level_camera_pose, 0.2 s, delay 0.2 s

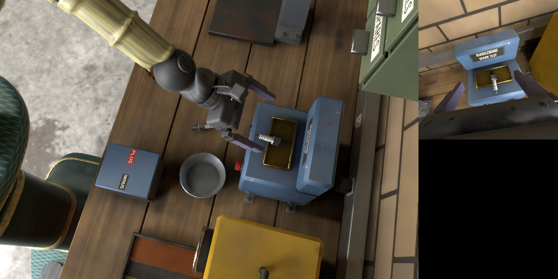R 102 700 278, 77 61 -20, -26 0 -97, 110. Camera 938, -1 95 32, 100 2 0
R525675319577561480474500403110

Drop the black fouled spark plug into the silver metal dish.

R529682317577561481476501403069
